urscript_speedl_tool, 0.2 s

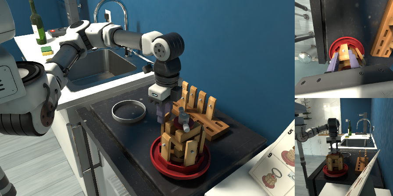R 52 417 546, 0 100 0, 60 0 80, 29. Base. Camera 568, 0 54 84, 100 0 0

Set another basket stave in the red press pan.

speedl(in_tool([0.002, 0.003, 0.022, 0.00, 0.00, 0.00]), a=5)
rq_move(214)
set_base([0.000, 0.000, 0.00])
